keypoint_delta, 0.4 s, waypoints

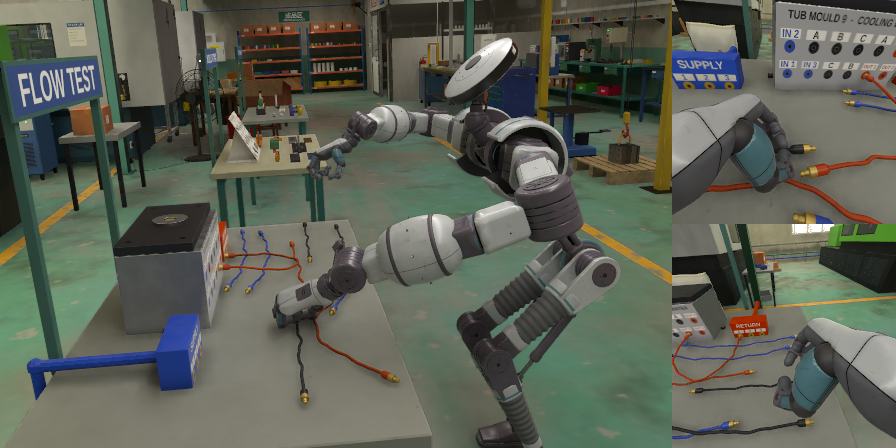R -64 473 2181, -13 83 -54, -97 0 24, 10, tips 24 37 133, 26 79 135, 9 54 93. L -135 667 1437, -13 82 55, 97 -1 24, 0, tips 26 -41 133, 30 -62 134, 9 -55 89. Base. Camera 667, -1 28 96, 100 5 0

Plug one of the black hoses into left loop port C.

R498500499497501501505501499t500499501i500500500m500500500 L500501500499500500499500500t501481492i502515490m500500494 B500500500
